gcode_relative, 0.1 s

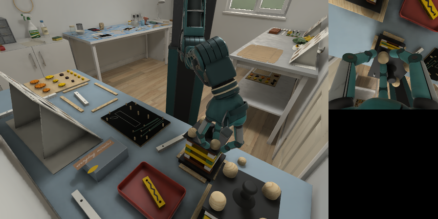R 535 153 148, 0 0 -100, -55 -83 0, 35, tips 0 -26 153, 23 13 152, -22 13 153. Base. Camera 900 75 501, -80 -16 -58, -23 97 3

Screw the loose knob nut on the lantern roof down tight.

G91 G1 X0.0 Y0.0 Z0.0 A0.0 B0.0 C0.0 S24.4
M100 (thumb) 0.0 6.0 0.0
M100 (index) -5.0 -3.0 0.0
M100 (middle) 2.0 -1.0 0.0
